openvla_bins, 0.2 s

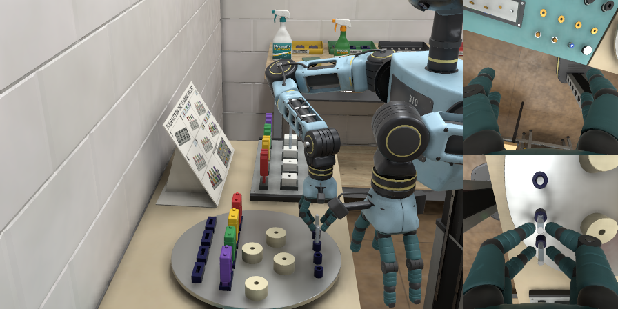R 219 171 1420, 2 91 42, -99 -3 10, 11, tips 19 -14 131, 19 13 131, -19 15 131, -19 -15 131. L 227 169 836, 2 91 42, -16 -41 90, 112, tips 19 66 131, 19 -66 131, -19 -66 131, -19 66 131. Base. Camera 843, -2 -91 -42

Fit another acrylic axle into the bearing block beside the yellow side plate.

128 130 129 128 128 128 3 128 131 128 128 125 128 128 126 128 128 130 128 128 128 128 128 128 128 255 128 128 128 128 128 128 128 128 128 128 128 128 128 128 128
